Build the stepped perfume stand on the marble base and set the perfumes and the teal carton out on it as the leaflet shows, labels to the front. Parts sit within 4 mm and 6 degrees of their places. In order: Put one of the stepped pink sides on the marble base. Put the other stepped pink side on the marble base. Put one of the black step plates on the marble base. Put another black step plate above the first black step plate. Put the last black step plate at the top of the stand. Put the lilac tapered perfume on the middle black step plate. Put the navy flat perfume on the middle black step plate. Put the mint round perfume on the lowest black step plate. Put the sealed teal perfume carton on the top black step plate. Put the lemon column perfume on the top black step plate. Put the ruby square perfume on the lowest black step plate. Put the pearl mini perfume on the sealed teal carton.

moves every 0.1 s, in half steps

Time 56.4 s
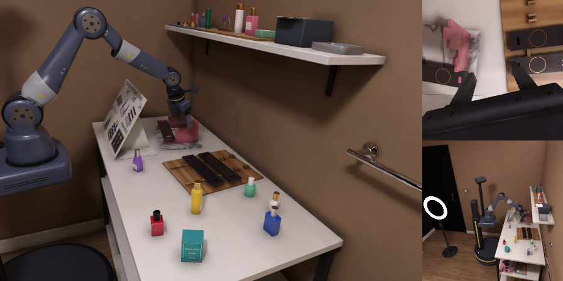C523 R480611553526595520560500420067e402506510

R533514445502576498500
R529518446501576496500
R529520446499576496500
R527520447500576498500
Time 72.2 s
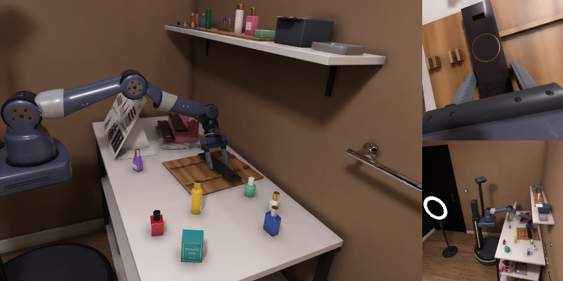C523 R518645524524587458415497447067e432557519

hold
R498500500
hold
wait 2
R500498500500500500460
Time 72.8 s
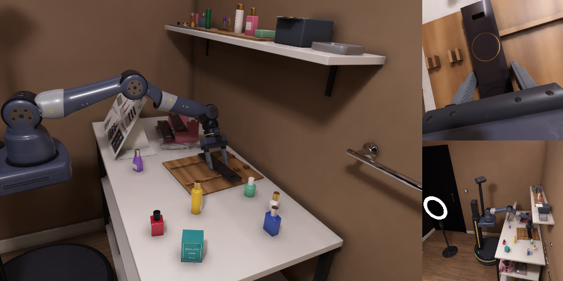C523 R518645525524587457415497447067e432558519

R500498500500500500460
R498498498500500500460
R498498498500500500460
R500498498500500500490
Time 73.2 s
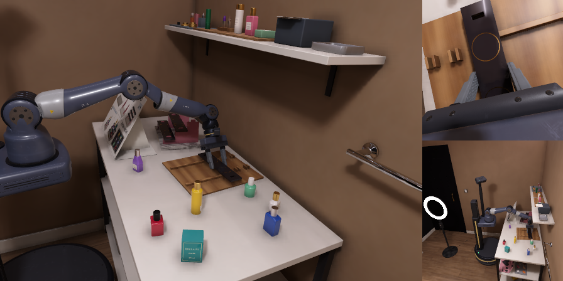C523 R518645525524587457415497447056e432558519

R500498500500500500490
R498488500500500500490
R498470500
R498458498
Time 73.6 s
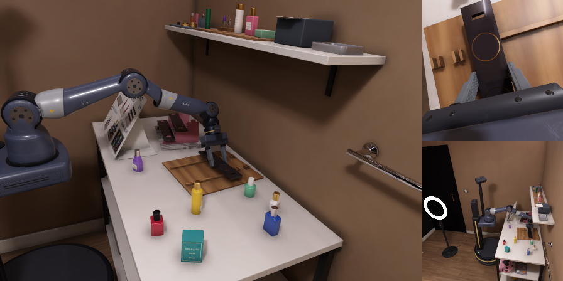C523 R518641525524587457415497447056e432556519

R498458498
R498468498
R498484500
hold
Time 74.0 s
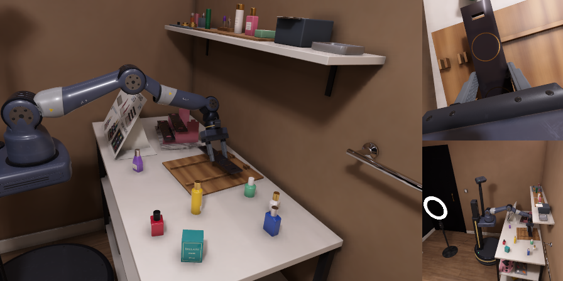C523 R518636525524587457415497447056e431552518

hold
R500498498
R496492503500494500500
R494482513500482500500
R489464530500462500500
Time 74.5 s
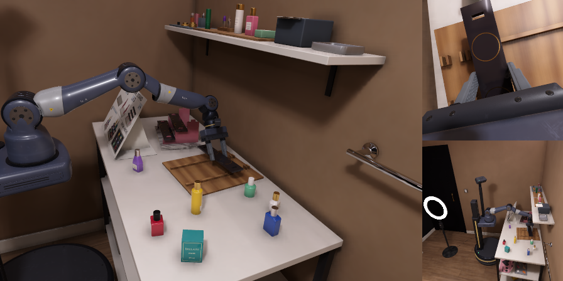C523 R517635526525587458417497444056e430549518

R481448544500444500500
R477438555500432500500
R473436564500424500500
R470440570500422502500
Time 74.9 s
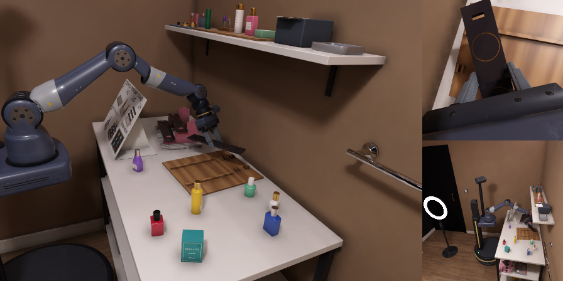C523 R513623538542588476456497410056e421530518

R468444571500424502500
R466448575502424500500
R463454580502424500500
R461460580500424500500
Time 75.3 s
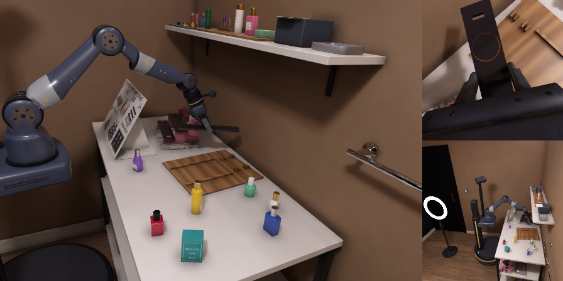C523 R506612554547588504512498401056e412519516

R461468580500424500500
R459476578500426502500
R455482581500426502500
R452486586502424500500
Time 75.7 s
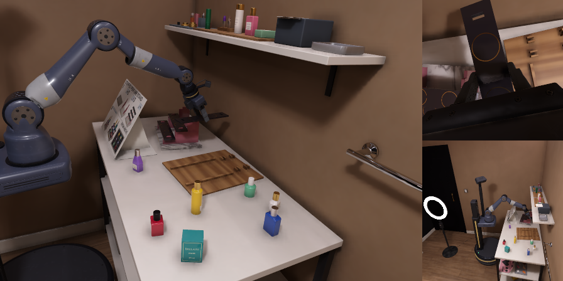C523 R497607572537589528563498422056e409516517

R450492586502422502500
R450496586500422502500
R448500586500422502500
R446500585500422500500
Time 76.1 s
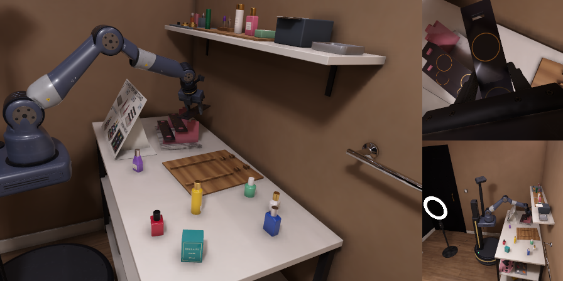C523 R486606591514589544595500470056e411521522

R445498583502420502500
R452502573502428502500
R465510555500442502500
R478520536500460500500
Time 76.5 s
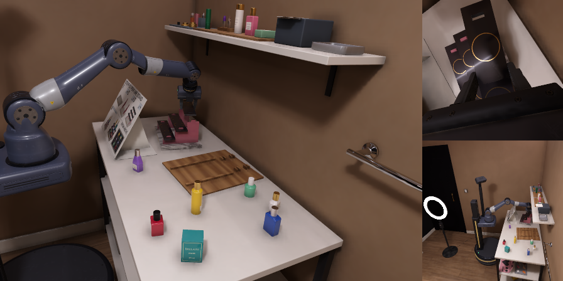C523 R476607606489588545598501522056e416535531

R495530517502482500500
R503526506
R502512500
hold
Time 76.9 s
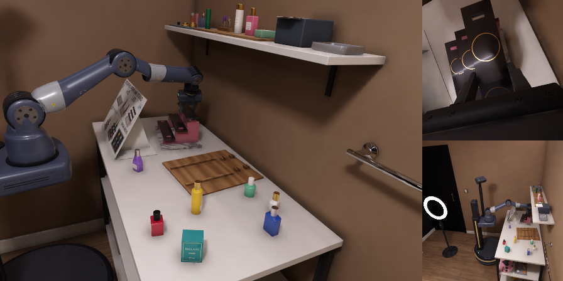C523 R476612609485588545595501530056e418541533

R500498498
hold
hold
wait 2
R499496496
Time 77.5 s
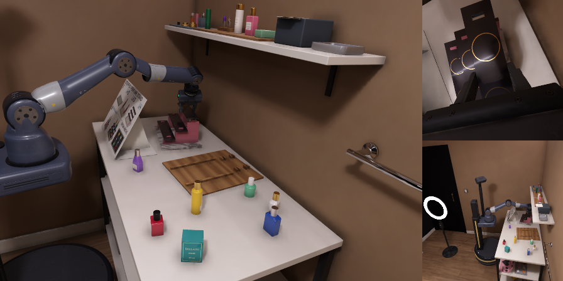C523 R476613609485588545596501530056e418541533

hold
hold
hold
R500500500
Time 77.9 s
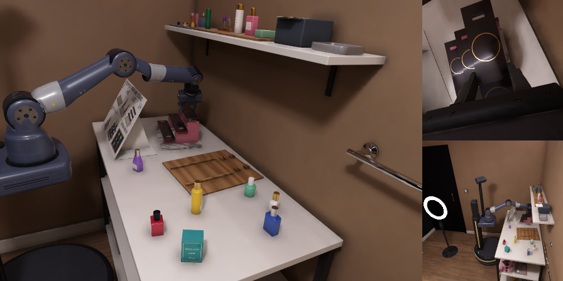C523 R476612609485588545596501530056e418541533

R504502501
R508504501
R508504499
R504504499
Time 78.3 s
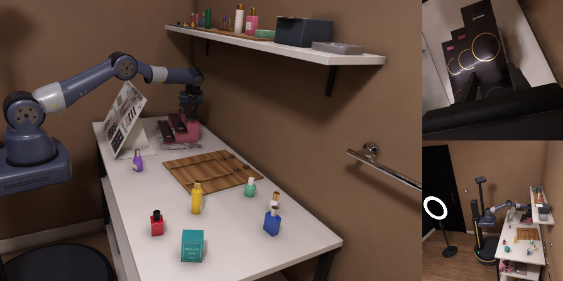C523 R478614609485588545596501530056e419544533

R502506500
R500508500
R500508498
R498510498
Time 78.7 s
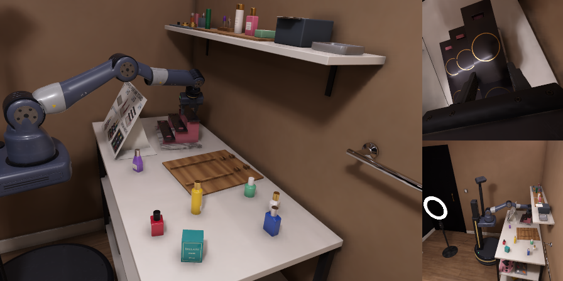C523 R478616609485588545596501530056e420545534

R499512496
R500510498
R500506498
R500504498
hold
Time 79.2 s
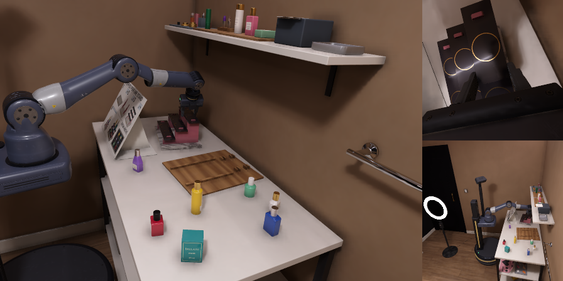C523 R478618609485588545596501530056e420546534

hold
R500498498
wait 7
R500498498500500500511
hold
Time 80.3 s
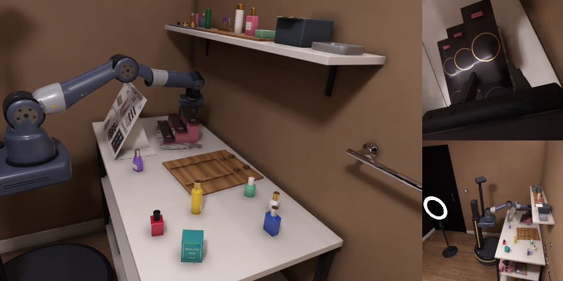C523 R478618609485588545596501530060e420546534

hold
R498498498
hold
R499490492
R502478486
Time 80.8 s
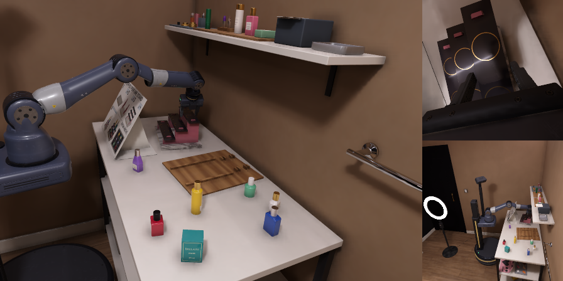C523 R478617609485588545596501530067e420545533

R506462477
R507448470
R507448470
R504460477
